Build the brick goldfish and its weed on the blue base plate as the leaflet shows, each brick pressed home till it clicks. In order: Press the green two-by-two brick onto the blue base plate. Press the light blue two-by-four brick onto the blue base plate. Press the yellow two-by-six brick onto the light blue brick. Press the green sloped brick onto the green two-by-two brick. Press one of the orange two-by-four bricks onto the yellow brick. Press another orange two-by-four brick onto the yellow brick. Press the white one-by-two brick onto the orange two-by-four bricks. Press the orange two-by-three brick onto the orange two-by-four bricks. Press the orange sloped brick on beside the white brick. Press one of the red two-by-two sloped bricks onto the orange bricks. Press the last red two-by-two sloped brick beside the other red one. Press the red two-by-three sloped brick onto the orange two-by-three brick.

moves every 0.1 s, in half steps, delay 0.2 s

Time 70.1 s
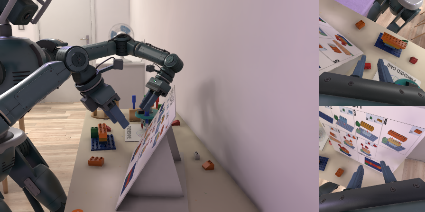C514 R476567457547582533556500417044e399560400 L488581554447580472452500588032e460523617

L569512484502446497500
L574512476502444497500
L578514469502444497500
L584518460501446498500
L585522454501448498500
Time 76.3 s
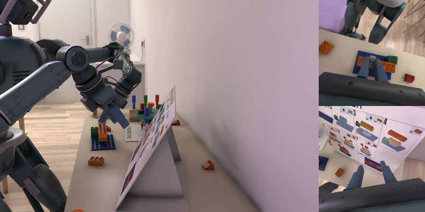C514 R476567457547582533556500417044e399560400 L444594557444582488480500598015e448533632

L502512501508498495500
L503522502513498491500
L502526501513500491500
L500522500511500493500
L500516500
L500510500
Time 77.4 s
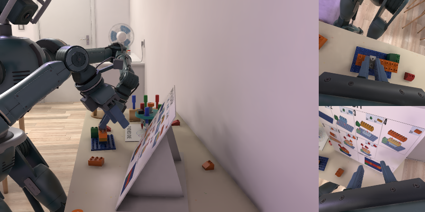C514 R476567457547582533556500417044e399560400 L444600557449586496479492597015e452533629

L502512501489500507500
hold
hold
hold
R494506513500506500500 L500504500
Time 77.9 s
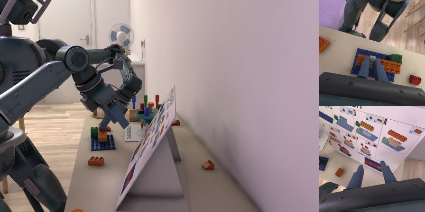C514 R476567457547582533556500417044e399560400 L444602557444582488479500598015e450535631

R484514530500514500500 L500502500500500500514
R474524550500518500500
R466532561500522500503 L500498500
R459538573499526502500 L504478500501498498500
R456542578499528502500 L514458500500494500500
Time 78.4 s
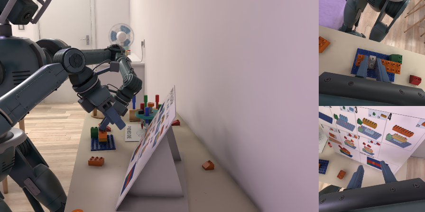C514 R473569463550582528549500413044e400562401 L444602557444582488479500598024e450536631

R456546581499530502500 L536446499499482502500
R456548581501530503500 L559440499498470503500
R456550581501530503500e561514564 L581442499497460505500e492482509
R455552580500532504500e568488564 L591446498497456505500
R454556577500532504500e570476570 L599452496497454505500
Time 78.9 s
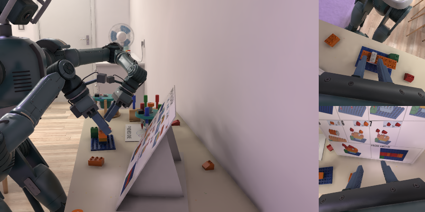C514 R461581484554583514525500403047e410569413 L452591557445581481467500594029e447533633

R453558572501532503500e564476578 L603458498497454505500
R456556562501528503500e554482576 L605466498497454505500
R464550553502524501500e543486574 L607472499495454504500
R473546542502520501500e531490564 L610478498495454504500
R481542531499516502500e522492547 L610484498495452504500
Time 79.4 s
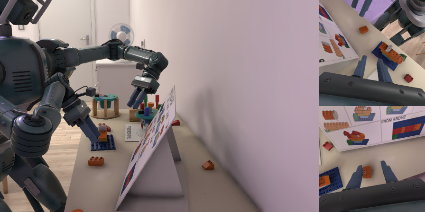C514 R449597505555584497496499400047e430564436 L481578556456577454428500570029e449529631

R489534517499510502500e512492529 L604490497493454503500
R497524508e507492511 L595496498494456501500
R502512501502502501500e501498498 L580500501497462501500
Re499498497 L562500499497470501500
L540502499497480501500
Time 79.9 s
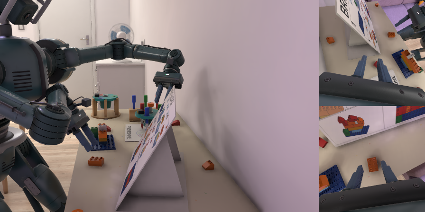C514 R445605511554584491485499401047e433563443 L506574556474573437408500538029e454529626

L522502499498486499500
L510502499
hold
L500500500500500500500
hold
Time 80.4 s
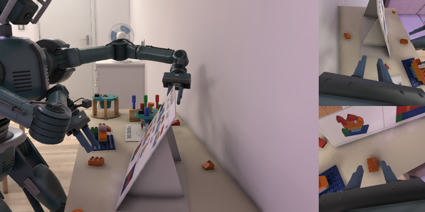C514 R446606511554584491485499401047e433562443 L516574556485572432402500521029e455529624

hold
hold
R504516500e504490500
R510534499e506482501
R513544499e506480501
R513548499e505482503
